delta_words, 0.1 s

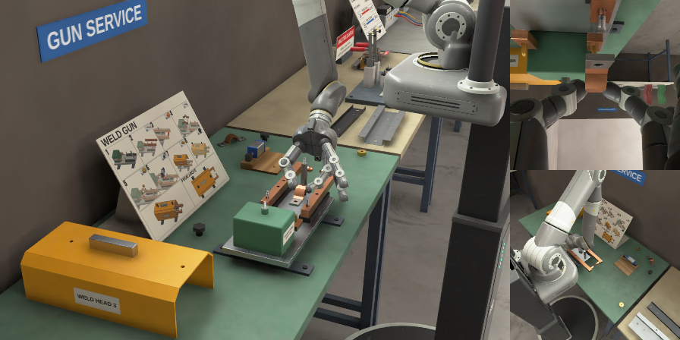R 119 690 1397, -27 57 -78, 94 -4 -35, 17, tips 0 -22 175, 30 99 175, 0 19 177, -30 106 172. Base. Camera 851, 0 42 91, 100 0 0

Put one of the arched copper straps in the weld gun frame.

R right 1 down 17 near 1 tipaway 0 close 15t500519492i500501499m500470486r500500500 B500500500
